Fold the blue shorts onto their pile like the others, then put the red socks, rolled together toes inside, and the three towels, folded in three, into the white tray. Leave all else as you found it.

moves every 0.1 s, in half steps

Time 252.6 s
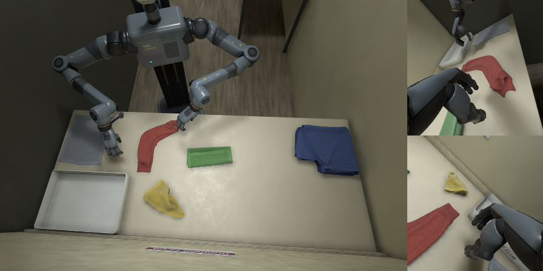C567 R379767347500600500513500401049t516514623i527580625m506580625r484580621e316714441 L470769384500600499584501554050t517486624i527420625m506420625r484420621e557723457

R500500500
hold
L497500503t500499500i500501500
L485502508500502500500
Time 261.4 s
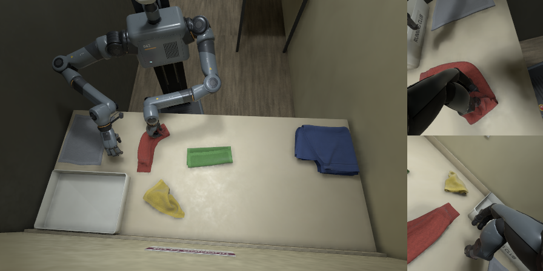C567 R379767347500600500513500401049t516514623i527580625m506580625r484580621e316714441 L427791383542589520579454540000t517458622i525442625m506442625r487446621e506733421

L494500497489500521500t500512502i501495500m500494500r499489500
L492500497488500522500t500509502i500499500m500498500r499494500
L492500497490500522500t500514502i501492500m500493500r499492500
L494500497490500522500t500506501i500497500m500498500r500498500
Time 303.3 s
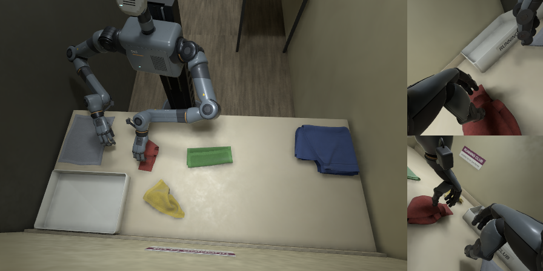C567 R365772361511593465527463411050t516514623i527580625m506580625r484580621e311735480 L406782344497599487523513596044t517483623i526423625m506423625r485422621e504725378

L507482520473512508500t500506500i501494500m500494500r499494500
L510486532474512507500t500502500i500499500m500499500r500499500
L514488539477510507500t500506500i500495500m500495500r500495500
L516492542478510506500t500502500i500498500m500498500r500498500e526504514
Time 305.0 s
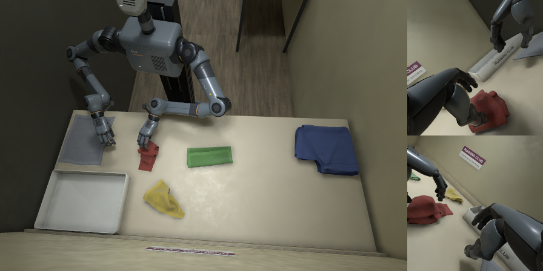C567 R365772361511593465527463411050t516514623i527580625m506580625r484580621e311735480 L411780361481589458536546581062t517492623i527414625m506413625r484414621e516729385

L500526508504508499500t500495500m500501500
L500528508506506497500t500498500i500502500m500502500r500502500
L497526506506506497500t500496500i500502500
L496526501507506496500t501493500i500505500m500503500r500502500e496496496
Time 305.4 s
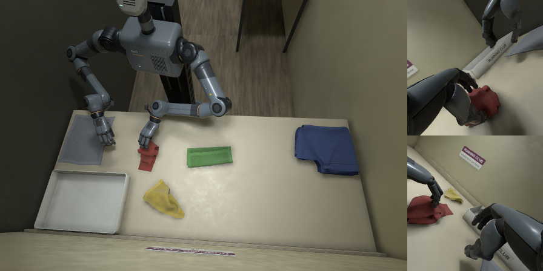C567 R365772361511593465527463411050t516514623i527580625m506580625r484580621e311735480 L411786362481591463541542581056t517488624i527416625m506416625r484416621e517730386

L499526499510502496500t500501500i500501500m500501500e495494494
L497526497512500495500t500502500m500501500
L499522496509500495500
L499514496507500496500
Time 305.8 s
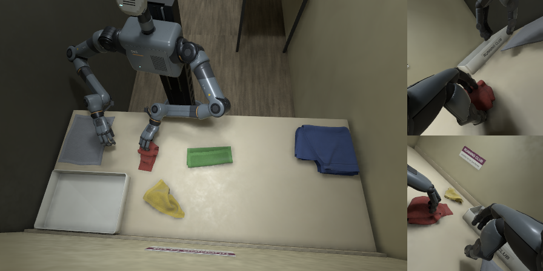C567 R365772361511593465527463411050t516514623i527580625m506580625r484580621e311735480 L410791362484594470543534584055t517489624i527417625m506417625r484417621e515730385

L501506499t500501500
L501504499
hold
Lt500502500
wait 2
L500506500497500500500t500497500i500505500m500505500r500505500
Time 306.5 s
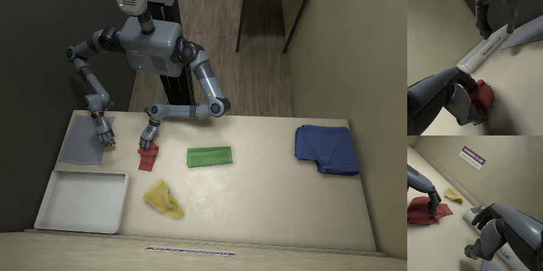C567 R365772361511593465527463411050t516514623i527580625m506580625r484580621e311735480 L410791361485594471543533584055t517489623i527417625m506417625r484417621e515730385

L501508499494500503500t500493500i500504500m500502500r501506500
L501510499494500503500t502480498i499510499m500505499
L502512496494500503500t503467493i499517497m500510498r500505500
L499510496493500504500t503465488i498521495m500513497r501506500
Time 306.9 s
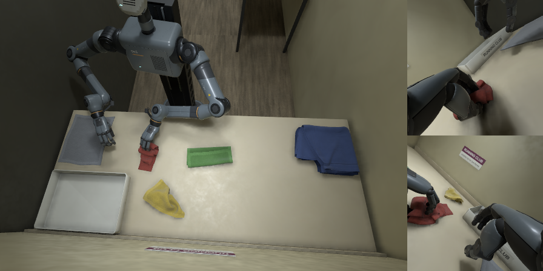C567 R365772361511593465527463411050t516514623i527580625m506580625r484580621e311735480 L410793361483593467543537583018t518463620i525432623m506425624r485424621e515731385

L499504499493500504500t503474489i499518495m500514497r501508500
L501502501494500503500t502485494i499514497m500512498r501509500
L501504501494500503500r501507500
L500506500494500503500i499514496m500509498r501506500
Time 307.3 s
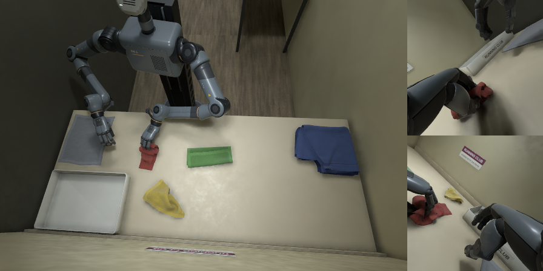C567 R365772361511593465527463411050t516514623i527580625m506580625r484580621e311735480 L410793361481591462542542580006t519456618i525436623m506433623r486433621e515732386

L500506500496500504500t501488495i499514496m500509498r501506500
L501504499496500504500t501490497i499512497m500508499
L501506499496500501500r500505500
L501506499496500501500i499512496m500508498
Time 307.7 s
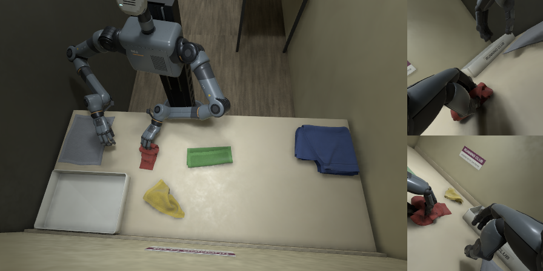C567 R365772361511593465527463411050t516514623i527580625m506580625r484580621e311735480 L410793360479589459541546578005t519457619i525437624m506435624r486437622e515734387

L501506499494500503500i499513496m500508498r500505499
L501506499496500504500
L500506500497500503500t501485494i499515495m500509497
L501508499496500501500t502480491i499518494m500511496
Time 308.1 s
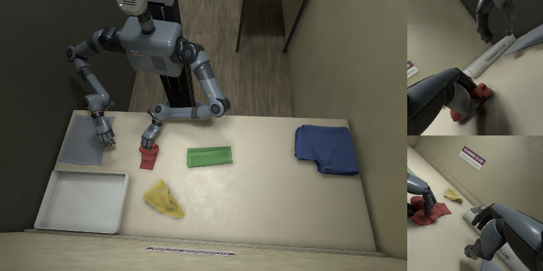C567 R365772361511593465527463411050t516514623i527580625m506580625r484580621e311735480 L409793360477586455540551576005t519457620i525437624m506436625r486439621e515735388

L501508499494500503500t502479490i498519493
L501508499496498504500t502478489i498520492m500512496r500504500e496502498
L500506500497498503500t502477488i498521491m500512495e496502498
L500506500499500501500
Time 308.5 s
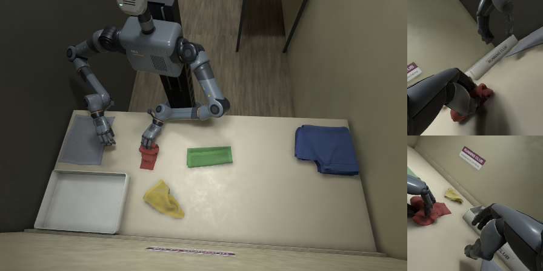C567 R365772361511593465527463411050t516514623i527580625m506580625r484580621e311735480 L409793360475584452539554574004t519457620i525437625m506436625r486440622e515735388

Li498521492
Lt502478489
Lt502477489m500513495r501508497
Lt502477488i498522491
Lt502476488
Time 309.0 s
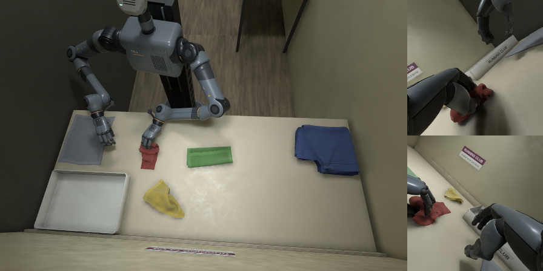C567 R365772361511593465527463411050t516514623i527580625m506580625r484580621e311735480 L409793360475584451539555574004t519456620i525436625m506436625r486442621e515736388

Li498523491
hold
Lm500513495
hold
Lm500514494
hold
L500506497t503475487
L500502494507498496500
L500496494513498494500
L500490492522496491500
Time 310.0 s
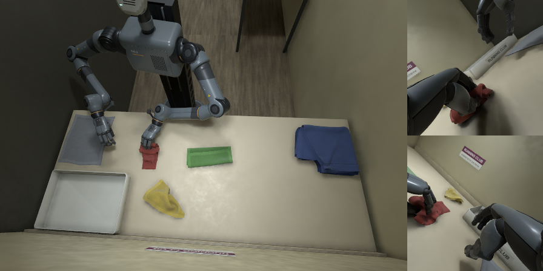C567 R365772361511593465527463411050t516514623i527580625m506580625r484580621e311735480 L409792360477586455539551577003t519456620i525436625m506437625r487444621e515734387

L499486487527494489500
L498482489527494489500r500504498
L498482489526496487500e491468478
L498482489528496486500i498523491r500503499e487466477
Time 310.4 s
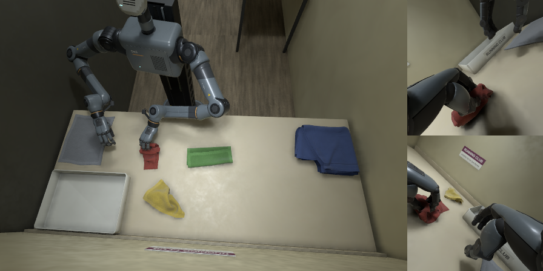C567 R365772361511593465527463411050t516514623i527580625m506580625r484580621e311735480 L409790358485594470540533586003t519457620i525437625m506437625r487446620e514729384

L496482487529494487500e486468478
L498484489527494489500
L499484487527494489500i498523490
L498486486529494490500t503473486
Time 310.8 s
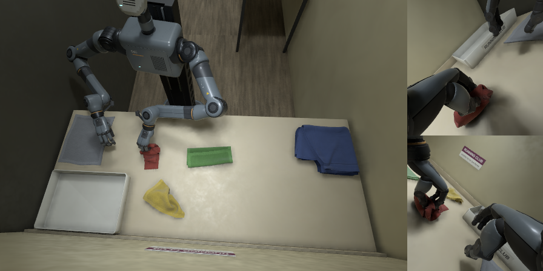C567 R365772361511593465527463411050t516514623i527580625m506580625r484580621e311735480 L409786356497600493538508592003t519457621i525437625m506438625r487447620e511723380

L498488486529494490500r500502499
L499490484527494489500m500513495
L499490484527492489500
L499492484527492489500
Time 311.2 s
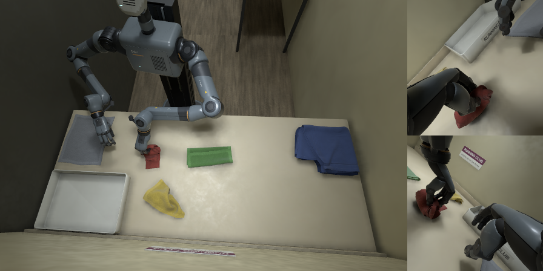C567 R365772361511593465527463411050t516514623i527580625m506580625r484580621e311735480 L409784353505599515533485593003t519458621i525438625m506438625r487447619e506718377

L498494483529494490500i498523491m500513494e474478486
L500494482529494490500t503472485
L500494482529492490500
L500496479529492493500i498523490m500513494
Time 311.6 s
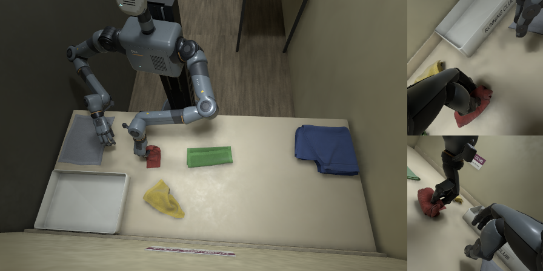C567 R365772361511593465527463411050t516514623i527580625m506580625r484580621e311735480 L409783351510594533527465590003t519458621i525438625m506439625r487447619e500715374

L500498479529492493500
L500498476529492493500
L500500476529492493500
L500502470526490493500
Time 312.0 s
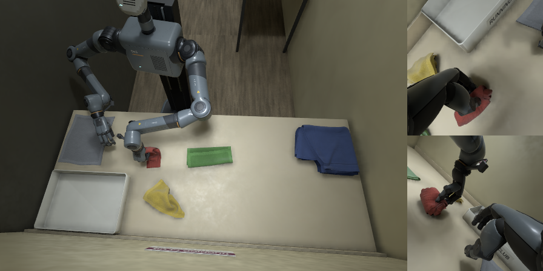C567 R365772361511593465527463411050t516514623i527580625m506580625r484580621e311735480 L409782346513582556519442579003t519459621i525439625m506439625r487447619e493715372

L500504467524490494500
L500508465523488496500t503471484
L502514466519488497500
L502516469510488499500
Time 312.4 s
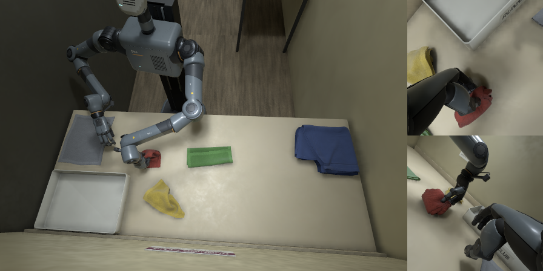C567 R365772361511593465527463411050t516514623i527580625m506580625r484580621e311735480 L409783340511571570511430570003t518459622i525439625m506439625r487448619e483716372

L501518472500490500500
L503516479497492500500
L502514487497494500500
L502508493497496500500
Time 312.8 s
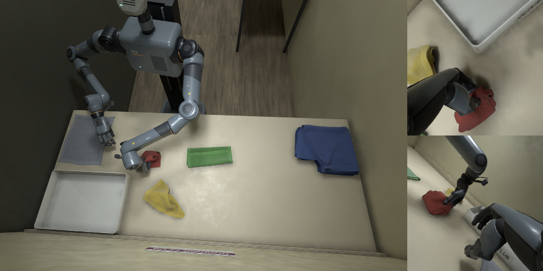C567 R365772361511593465527463411050t516514623i527580625m506580625r484580621e311735480 L409787335506570572505428569003t518459622i525439625m506439625r487448619e479718373

hold
L500500500
hold
hold
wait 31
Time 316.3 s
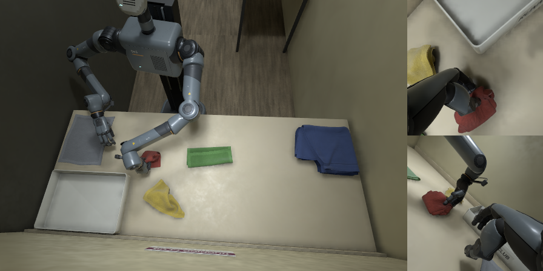C567 R365772361511593465527463411050t516514623i527580625m506580625r484580621e311735480 L409787334505570571505429570003t518459622i525439625m506439625r487448619e480718373

L506500500497498500500
L510500499494494500500t503473487i498521492m500512495r500501500
L511502498487492501500t502479490i499518493m500510496r500500501
L512502495482492500500t502481492i499516494m500509496e538492501
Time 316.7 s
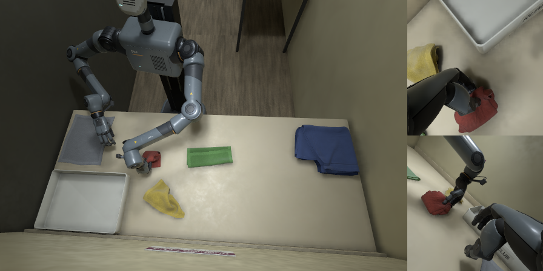C567 R365772361511593465527463411050t516514623i527580625m506580625r484580621e311735480 L410788334503574567502433574003t518459622i525439625m506439625r487447620e484718372

L506506492476494500500t501487495i499512496m500507497r500498500e531490499
L499506487473498500500t499498499i500505498m500503498r499494500
L498506489472500501500t499511501i500496499m500496499r499488501
L499502490470500500500t499508501i500500499m500500499r499493501
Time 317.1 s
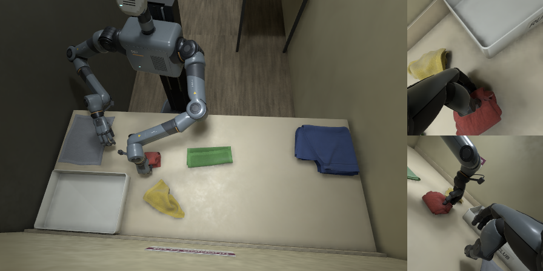C567 R365772361511593465527463411050t516514623i527580625m506580625r484580621e311735480 L411789331500586551501449586008t517463622i525439624m506438625r486441620e490716372

L500500494470500500500t499513501i501493500m500494500r499492501
L499498496470500500500t499508501i500497500m500497500r500497500
L500500497470500500500t500511500i501494500m500494500r499494500
L500498497472500499500t500503500i500498500m500497500r500497500
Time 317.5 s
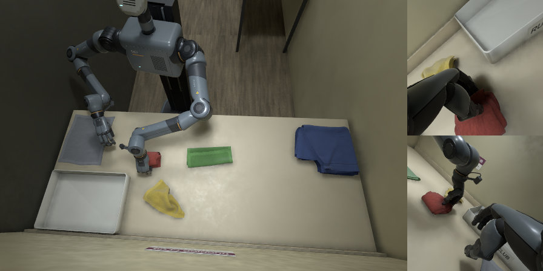C567 R365772361511593465527463411050t516514623i527580625m506580625r484580621e311735480 L411789329500595531501469595025t516475624i525434624m506434624r486434621e494716373

L500498497472500499500t500503500i500495500m500495500r500495500
L501498499473500500500
L500500500477500502500t500501500i500496500m500497500r500497500
L500500500482500500500e507498502
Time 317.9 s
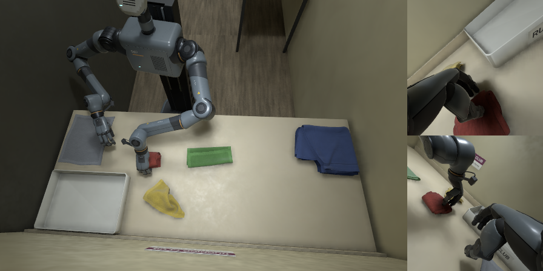C567 R365772361511593465527463411050t516514623i527580625m506580625r484580621e311735480 L411789328500599511501489599033t516478623i526429624m506429624r485429621e497717374

L500500500r500499500
hold
hold
Lt501501500
hold
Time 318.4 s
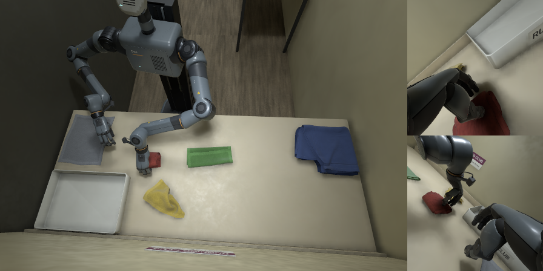C567 R365772361511593465527463411050t516514623i527580625m506580625r484580621e311735480 L411789328500600507501493600035t517479623i526428624m506428624r485428621e497717374

hold
hold
L503484503497502500500t500501500i500499500m500499500r500499500
L508468506494504500500t500503500i500497500m500497500r500497500
L518452511490504501500m500497500
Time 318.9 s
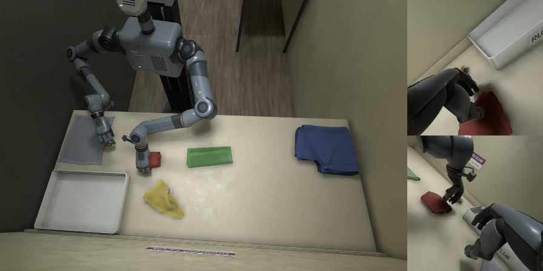C567 R365772361511593465527463411050t516514623i527580625m506580625r484580621e311735480 L412784328500600504503496600038t517481623i526426624m506426625r485426621e499715374

L529442514489508502500m500497500r500497500
L543446515490510501500
L556456511494510500500t500501500i500499500
L562466509497510500500e565464525
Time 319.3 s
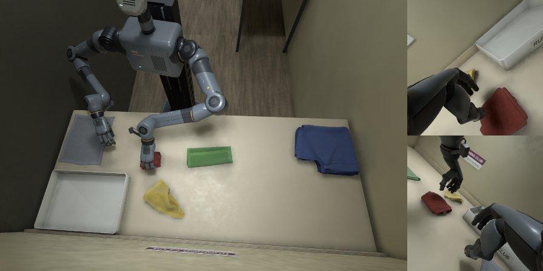C567 R365772361511593465528463411050t516514623i527580625m506580625r484580621e311735480 L422773331499600497510503600042t517482623i526424624m506424625r485424621e511710377

L565470509497510500500t500501500i500499500m500499500r500499500
L567474509497510500500
L569478508497510500500t500501500i500499500m500499500r500499500
L569480508497510500500
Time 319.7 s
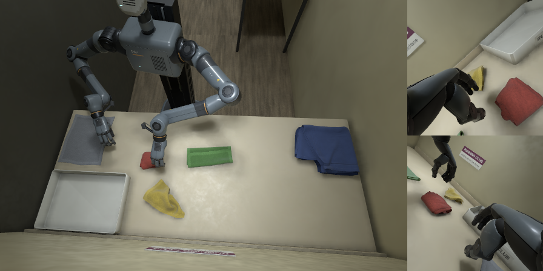C567 R365772361511593465527463411050t516514623i527580625m506580625r484580621e311735480 L437768332499600494517506598043t517483623i526424624m506423625r485423621e526703385

L569482508497510500500t500502500i500498500m500499500r500499500
L569482508499508501500m500499500r500499500
L570482509499508501500t500502500m500498500r500498500
L570482509499508501500
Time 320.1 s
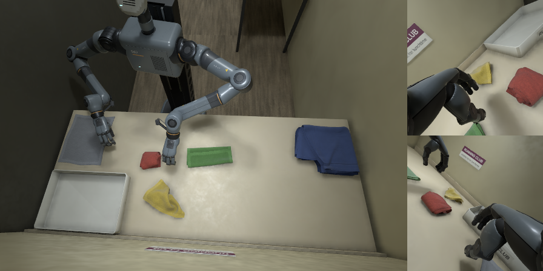C567 R365772361511593465527463411050t516514623i527580625m506580625r484580621e311735480 L452764334498600493524508597047t517485623i526422624m506421625r485422621e539696397

L570484509500506500500t500502500i500498500r500498500
L572486511500506500500t500501500m500499500
L569488511500506500500t500501500
L555492507500504500500
